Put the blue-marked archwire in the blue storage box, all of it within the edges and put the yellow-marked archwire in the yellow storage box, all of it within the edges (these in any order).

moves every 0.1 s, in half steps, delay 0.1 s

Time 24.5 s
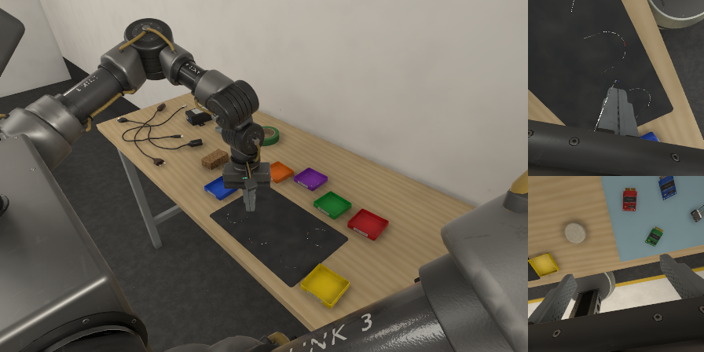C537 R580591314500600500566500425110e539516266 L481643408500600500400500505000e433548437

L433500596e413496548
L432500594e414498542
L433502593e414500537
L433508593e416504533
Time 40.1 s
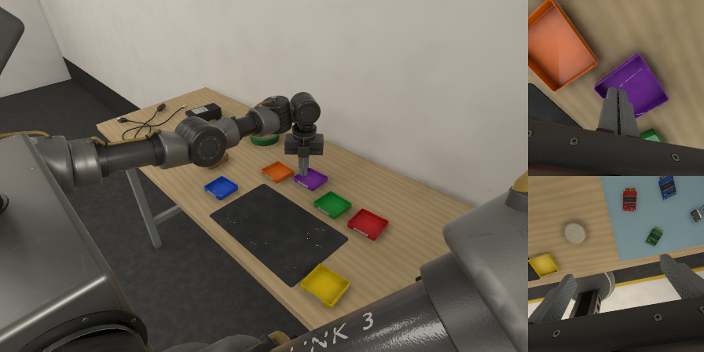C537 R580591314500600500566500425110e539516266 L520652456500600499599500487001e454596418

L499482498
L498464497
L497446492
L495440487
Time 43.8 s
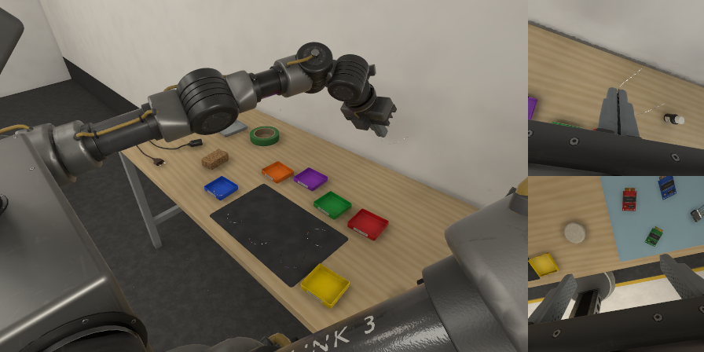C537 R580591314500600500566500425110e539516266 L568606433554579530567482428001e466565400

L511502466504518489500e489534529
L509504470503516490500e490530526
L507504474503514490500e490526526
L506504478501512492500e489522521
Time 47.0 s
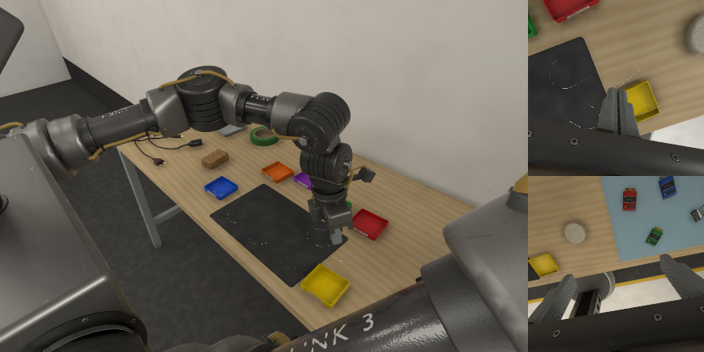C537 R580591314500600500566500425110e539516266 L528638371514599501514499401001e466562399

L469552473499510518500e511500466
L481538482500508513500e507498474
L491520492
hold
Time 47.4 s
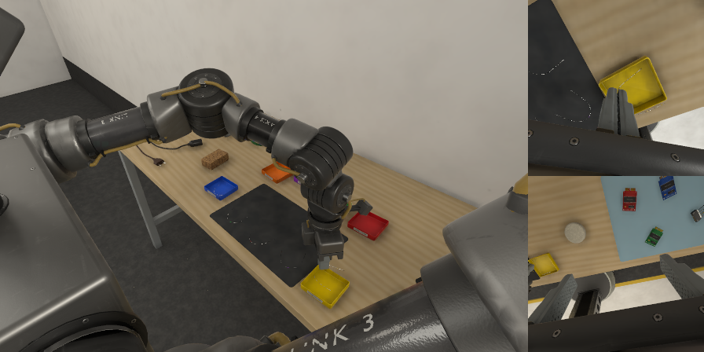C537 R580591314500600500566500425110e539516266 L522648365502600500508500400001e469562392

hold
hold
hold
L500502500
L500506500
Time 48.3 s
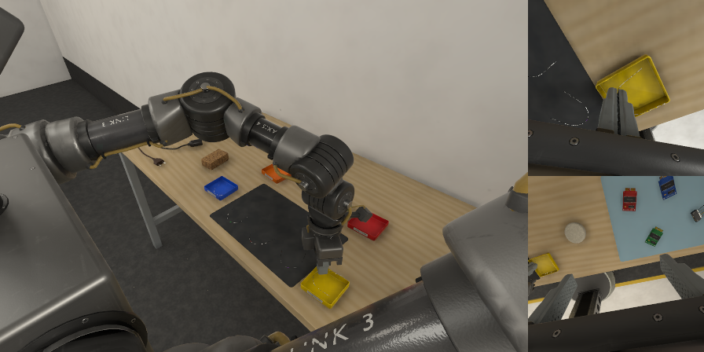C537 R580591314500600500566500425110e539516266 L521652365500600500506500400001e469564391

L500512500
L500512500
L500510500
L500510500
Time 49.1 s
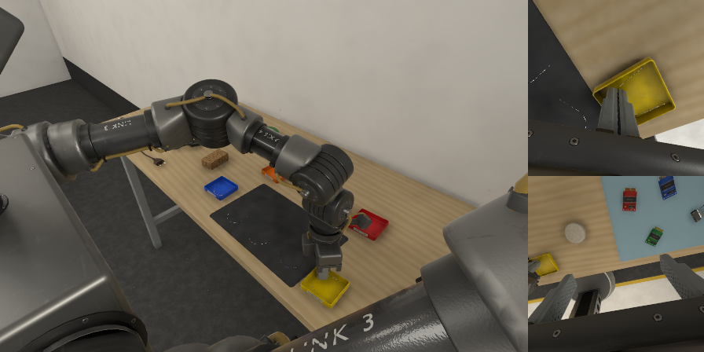C537 R580591314500600500566500425110e539516266 L522656364500600500504500400001e470567391

L498504501
L500504500
L500504500
hold
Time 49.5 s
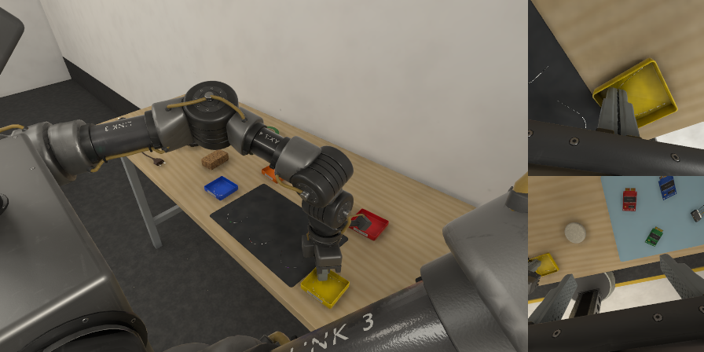C537 R580591314500600500566500425110e539516266 L522658364500600500504500400001e470568391

hold
hold
L500498500500500500510
hold
hold
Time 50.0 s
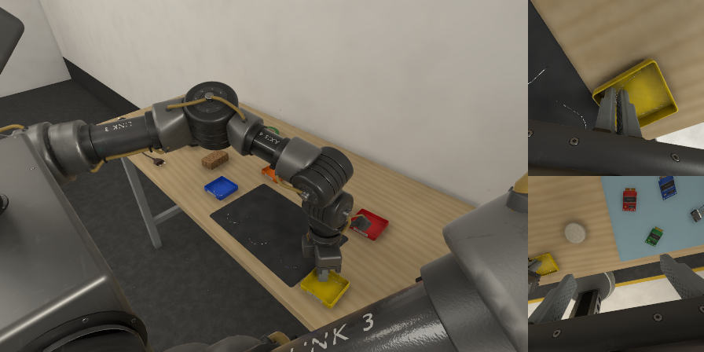C537 R580591314500600500566500425110e539516266 L522658364500600500504500400010e470568391

hold
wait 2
L500496500
L498492501501500502500
L498492501
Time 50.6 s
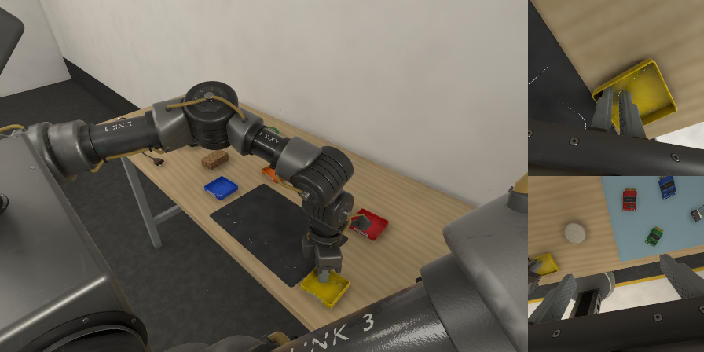C537 R580591314500600500566500425110e539516266 L522657364500600500504500400011e470568391

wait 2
L500500500
hold
L500494500
L500484500
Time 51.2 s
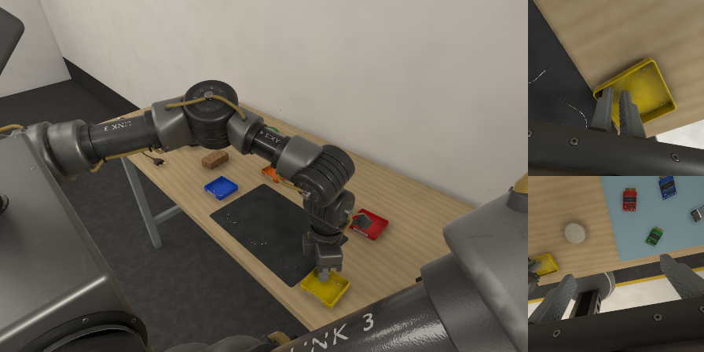C537 R580591314500600500566500425110e539516266 L522656365499600500504500400011e470567390

L500472500
L500466500499500498500
L500472500
L498486501
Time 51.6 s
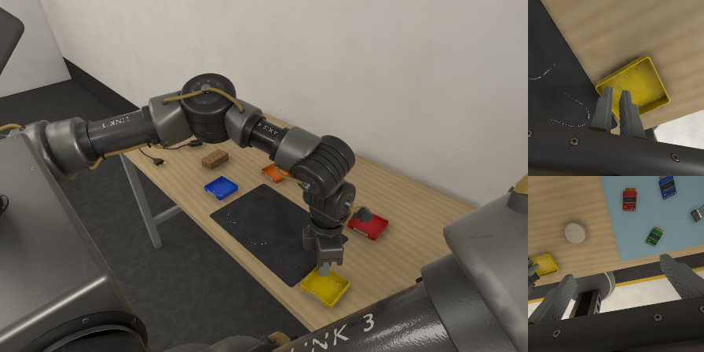C537 R580591314500600500566500425110e539516266 L522652365500600500504500400011e470564390

L499496498
hold
hold
L489478506502500499540
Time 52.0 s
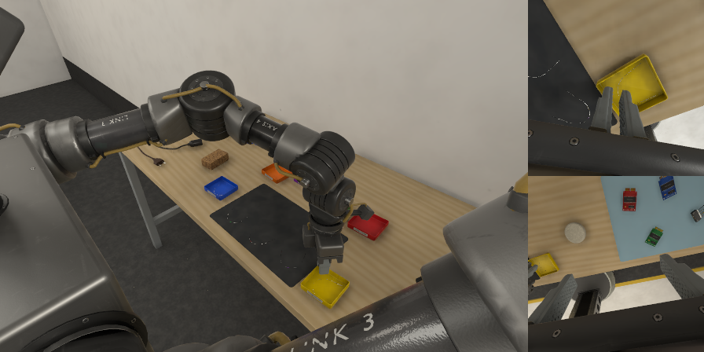C537 R580591314500600500566500425110e539516266 L522650364500600500504500400011e469563391

L478456514502500499540e484458528
L469432522500500500540e476430531
L463422524498500501540e470424533
L464420523500500500540e466426532
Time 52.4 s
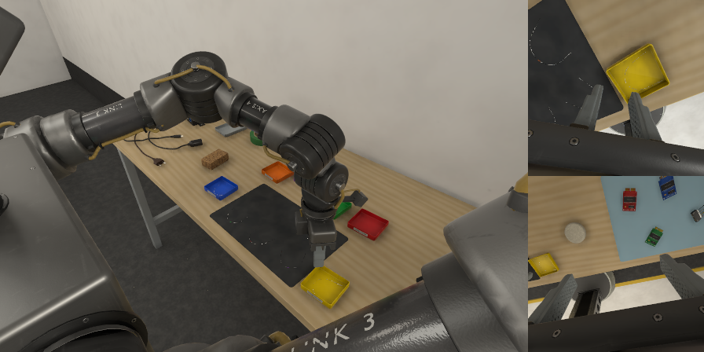C537 R580591314500600500566500425110e540516266 L517641367500600500504500400042e467555395

L469428519500500500539e467430523
L474444515e473442514
L479458512e480462510
L489478506
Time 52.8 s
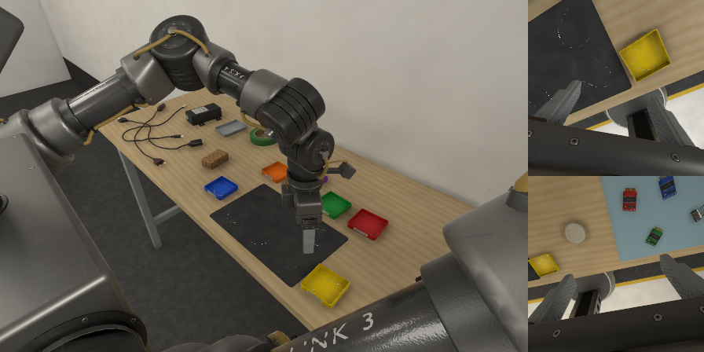C537 R580591314500600500566500425110e540516266 L511627371501600500504500400088e460541400

L497492502
hold
hold
hold
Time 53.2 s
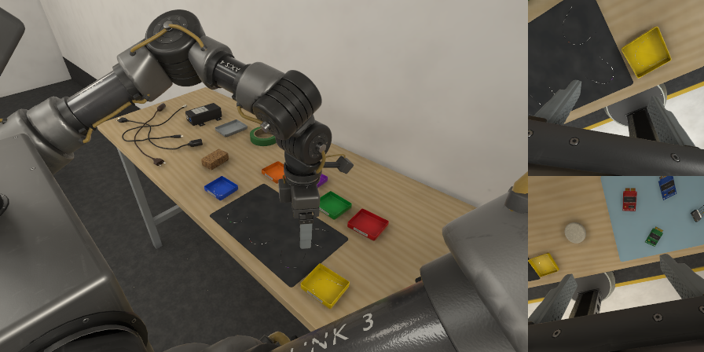C537 R580591314500600500566500425110e539516266 L511626372500600500504500400088e459539401

hold
hold
hold
hold
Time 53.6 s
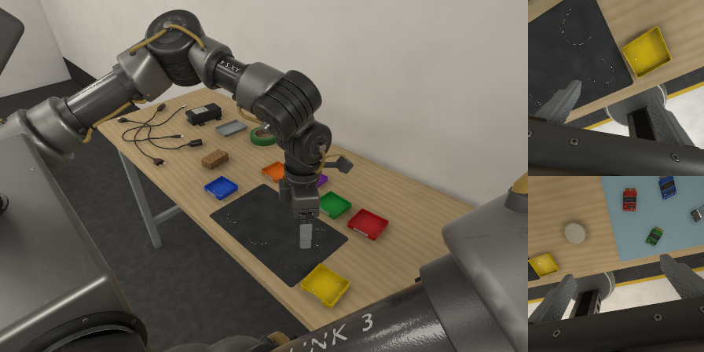C537 R580591314500600500566500425110e539516266 L511626372500600500504500400088e459539401

hold
hold
hold
hold
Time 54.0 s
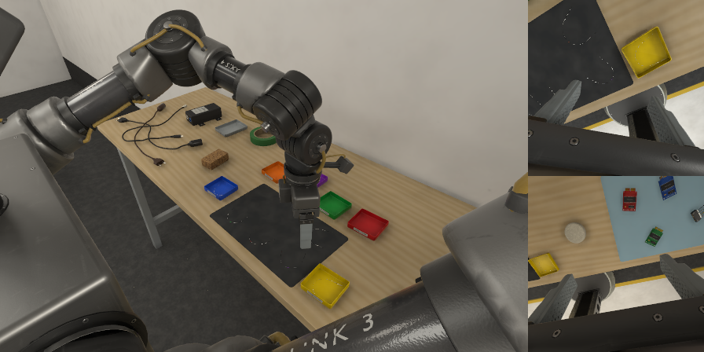C537 R580591314500600500566500425110e539516266 L511626371500600500504500400088e459539401

done
